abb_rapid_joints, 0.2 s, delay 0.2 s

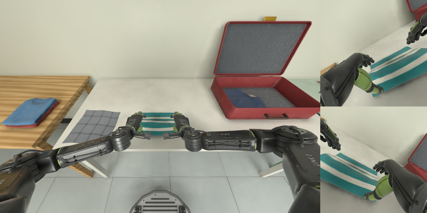R joints 63 40 -100 119 -4 -70 106, 479 -74 82, 36 20 -91, 93 -1 37, 84, tips 15 -2 124, 21 96 125, 4 96 125, -13 97 122, -27 94 107. L joints 41 44 -73 120 -5 -64 86, 480 97 83, 36 -20 -91, -93 1 -37, 84, tips 15 3 125, 22 -97 125, 4 -96 125, -12 -97 122, -27 -95 107. Torso joints 415. Base. Head 0 46. Camera 103 0 625, 69 0 -72, 0 -100 0
T_ROB_R: MoveAbsJ [62.6,40.0,-99.5,118.7,-4.2,-69.8,105.9], vmax, fine, tool0;
T_ROB_R: g_MoveTo 83.7;
T_ROB_R: Set_thumb [14.5,-2.5,124.2];
T_ROB_R: Set_index [21.0,96.5,125.4];
T_ROB_R: Set_middle [4.1,96.0,125.2];
T_ROB_R: Set_ring [-12.9,96.7,122.1];
T_ROB_R: Set_little [-26.9,93.6,107.5];
T_ROB_L: MoveAbsJ [40.6,43.6,-73.4,120.0,-5.5,-64.4,86.3], vmax, fine, tool0;
T_ROB_L: g_MoveTo 84.2;
T_ROB_L: Set_thumb [14.8,2.8,124.5];
T_ROB_L: Set_index [21.5,-96.7,125.5];
T_ROB_L: Set_middle [3.5,-96.2,125.5];
T_ROB_L: Set_ring [-12.4,-96.8,121.9];
T_ROB_L: Set_little [-27.1,-94.7,107.1];
Set_torso [414.9];
Set_base [0.0,0.0,0.0];
Set_head [0.0,45.9];

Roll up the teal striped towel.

T_ROB_R: MoveAbsJ [63.4,39.0,-99.8,115.5,-1.4,-67.4,105.3], vmax, fine, tool0;
T_ROB_R: g_MoveTo 96.0;
T_ROB_R: Set_thumb [15.5,-9.4,124.2];
T_ROB_R: Set_index [21.0,102.3,125.4];
T_ROB_R: Set_middle [4.1,103.0,125.2];
T_ROB_R: Set_ring [-12.9,103.5,121.1];
T_ROB_R: Set_little [-27.9,101.4,103.8];
T_ROB_L: MoveAbsJ [41.4,42.6,-73.3,116.6,-2.9,-62.4,85.4], vmax, fine, tool0;
T_ROB_L: g_MoveTo 96.0;
T_ROB_L: Set_thumb [14.8,9.3,124.5];
T_ROB_L: Set_index [20.5,-102.3,125.5];
T_ROB_L: Set_middle [3.5,-102.9,125.5];
T_ROB_L: Set_ring [-12.6,-103.5,122.0];
T_ROB_L: Set_little [-28.1,-100.6,104.1];
Set_head [0.0,45.8];
